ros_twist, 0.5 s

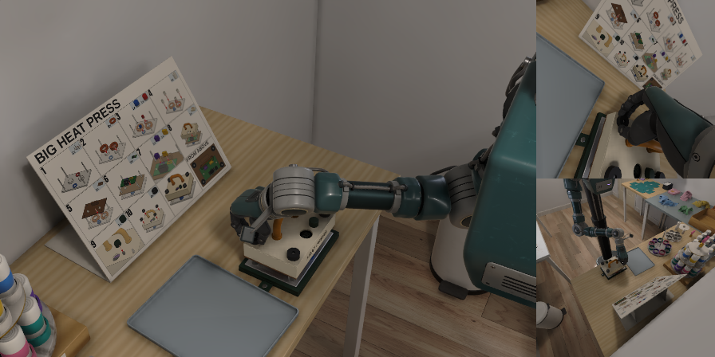R 513 -124 95, -2 -15 -99, 98 -22 1, 15, tips 12 32 124, 24 59 124, 8 64 126, -10 41 58, -21 40 53. Base. Camera 73 631 1024, 35 -66 -66, -88 -47 -1

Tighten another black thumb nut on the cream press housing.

twist: {linear: {x: 0.003, y: -0.001, z: 0.000}, angular: {x: -0.01, y: 0.01, z: -0.69}}
gripper: {position: 0.000}
thumb: {thumb_x: 0.005, thumb_y: 0.000, thumb_z: 0.000}
index: {index_x: 0.000, index_y: 0.001, index_z: 0.002}
middle: {middle_x: 0.000, middle_y: 0.000, middle_z: 0.000}
ring: {ring_x: -0.001, ring_y: 0.005, ring_z: -0.004}
little: {little_x: -0.001, little_y: 0.003, little_z: -0.004}
cmd_vel: {linear: {x: 0.000, y: 0.000}, angular: {z: 0.000}}
